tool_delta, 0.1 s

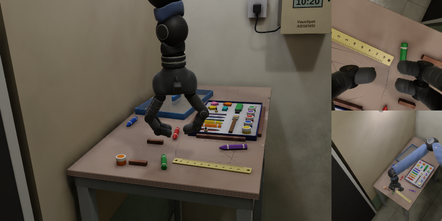R 12 350 835, 1 100 0, -100 1 -1, 28, tips 0 -27 158, 15 24 160, -15 24 160. Base. Camera 437, -2 32 95, 100 5 0

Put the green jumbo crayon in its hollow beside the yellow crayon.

R500500505500500500493t500504500i500496500m500496500 B500500500
